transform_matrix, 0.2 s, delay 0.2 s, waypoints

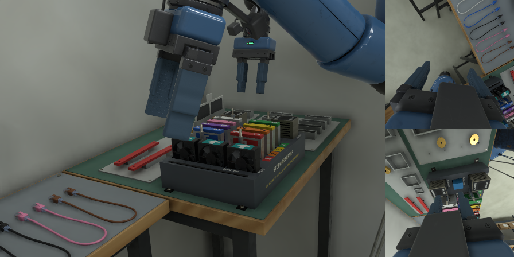R 455 -17 161, 1 25 -97, -100 0 -1, 41. L 321 503 236, 22 26 -94, 77 -64 1, 94. Base. Camera 48 850 352, 54 -79 -29, -84 -55 -7
right matrix: 0.002 -1.000 0.008 0.455 -0.969 0.000 0.249 -0.017 -0.249 -0.008 -0.969 0.161; gripper: 0.041
left matrix: 0.601 0.768 0.222 0.321 0.723 -0.641 0.257 0.503 0.340 0.006 -0.941 0.236; gripper: 0.094
base: 0.000 0.000 0.000

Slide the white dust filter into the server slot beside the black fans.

right matrix: 0.000 -1.000 0.003 0.530 -0.985 0.000 0.172 -0.077 -0.172 -0.003 -0.985 0.180; gripper: 0.022
left matrix: 0.612 0.759 0.223 0.321 0.716 -0.651 0.253 0.503 0.337 0.005 -0.941 0.236
